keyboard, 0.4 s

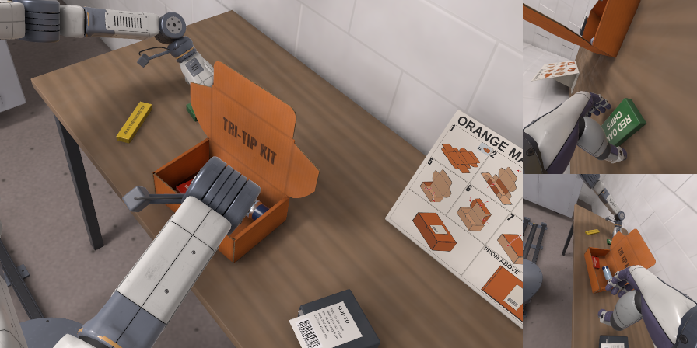R -37 669 508, 0 100 0, -8 0 100, 37, tips 15 21 124, 21 73 125, 4 73 125, -13 74 122, -28 76 109. L -81 947 1146, 33 92 19, -50 0 86, 82, tips 15 2 124, 21 -95 125, 4 -95 125, -13 -96 122, -27 -95 107. Base. Camera 1798, 5 73 68, 100 -7 0

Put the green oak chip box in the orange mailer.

L> f11
